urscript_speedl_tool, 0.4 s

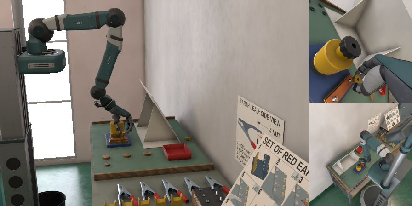R -161 601 1764, 9 97 -23, 92 0 39, 21, tips 16 28 124, 24 64 125, 6 63 125. Base. Camera 685, 0 25 97, 100 1 0

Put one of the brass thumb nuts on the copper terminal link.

speedl(in_tool([0.002, 0.001, 0.006, 0.02, 0.03, 0.01]), a=5)
rq_move(238)
set_thumb([0.000, 0.000, 0.000])
set_index([0.000, 0.000, 0.000])
set_middle([0.000, 0.000, 0.000])
set_base([0.000, 0.000, 0.000])
